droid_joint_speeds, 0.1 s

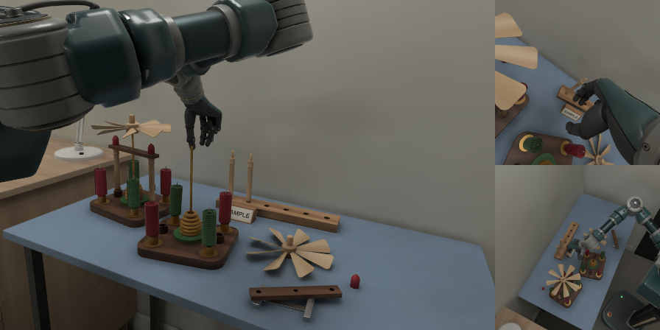R joints 106 16 -108 101 65 -64 82, 553 97 1030, 0 -1 -100, 98 22 -1, 43, tips 15 18 125, 24 75 125, 6 75 125, -10 40 66, -22 39 60. Torso joints 722. Base. Camera -104 -580 1248, 76 59 -28, 62 -78 6

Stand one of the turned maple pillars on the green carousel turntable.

[-0.09, 0.09, 0.02, -0.73, 0.39, 0.60, -1.20, 0.56, 0.000, 0.000, 0.000, 0.000, 0.000, 0.000, 0.000, 0.000, 0.000, 0.000, 0.000, 0.000, 0.000, 0.000, 0.000, -0.016, 0.000, 0.000, 0.00]
